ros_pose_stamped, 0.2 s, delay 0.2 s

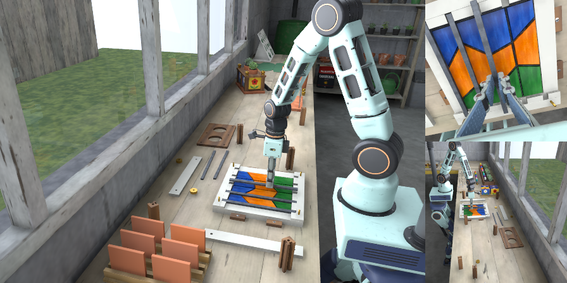R 305 -199 62, 0 0 -100, 1 -100 0, 11. Base. Camera 246 835 708, 23 -87 -43, -96 -26 1
pose: {position: {x: 0.3046, y: -0.1993, z: 0.0624}, orientation: {x: -1.000, y: -0.005, z: 0.000, w: 0.001}}
gripper: {position: 0.0114}
base: {forward: 0.0000, left: 0.0000, turn_left: 0.000}

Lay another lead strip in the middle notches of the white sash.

pose: {position: {x: 0.3057, y: -0.1987, z: 0.0504}, orientation: {x: -1.000, y: -0.005, z: -0.001, w: 0.001}}
gripper: {position: 0.0000}
base: {forward: 0.0000, left: -0.0001, turn_left: 0.000}
